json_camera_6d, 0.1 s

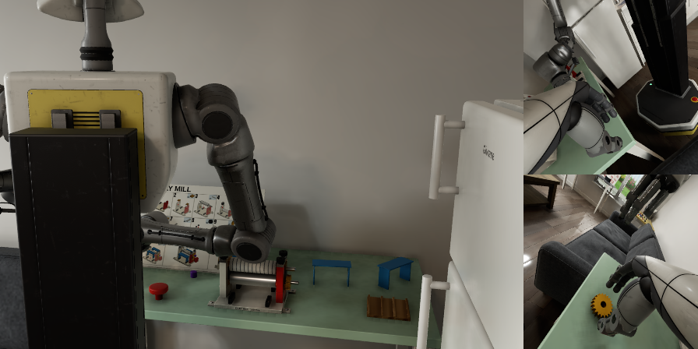R -435 342 1575, -4 97 22, -98 -8 17, 57, tips 13 14 134, 26 87 135, 6 87 135, -11 44 71. L -620 250 1523, -1 98 21, -95 -7 31, 36, tips 14 -25 134, 26 -77 136, 6 -77 135, -11 -43 71. Base. Camera 707, 1 -98 -21
{"right": {"position": [-0.435, 0.342, 1.575], "rotation": [-0.181, 0.211, -0.961, -0.982, -0.082, 0.167], "gripper": 0.057, "thumb": [0.013, 0.014, 0.134], "index": [0.026, 0.087, 0.135], "middle": [0.006, 0.087, 0.135], "ring": [-0.011, 0.044, 0.071]}, "left": {"position": [-0.620, 0.250, 1.523], "rotation": [-0.314, 0.196, -0.929, -0.949, -0.072, 0.305], "gripper": 0.036, "thumb": [0.014, -0.025, 0.134], "index": [0.026, -0.077, 0.136], "middle": [0.006, -0.077, 0.135], "ring": [-0.011, -0.043, 0.071]}, "base": [0.000, 0.000, 0.000]}

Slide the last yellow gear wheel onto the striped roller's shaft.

{"right": {"position": [-0.436, 0.354, 1.576], "rotation": [-0.181, 0.204, -0.962, -0.982, -0.088, 0.166], "gripper": 0.042, "thumb": [0.014, 0.023, 0.134], "index": [0.026, 0.078, 0.135], "middle": [0.006, 0.079, 0.135], "ring": [-0.011, 0.044, 0.071]}, "left": {"position": [-0.620, 0.250, 1.523], "rotation": [-0.314, 0.196, -0.929, -0.950, -0.073, 0.305], "gripper": 0.036, "thumb": [0.015, -0.025, 0.134], "index": [0.026, -0.077, 0.136], "middle": [0.006, -0.077, 0.135], "ring": [-0.011, -0.044, 0.070]}, "base": [0.000, 0.000, 0.000]}
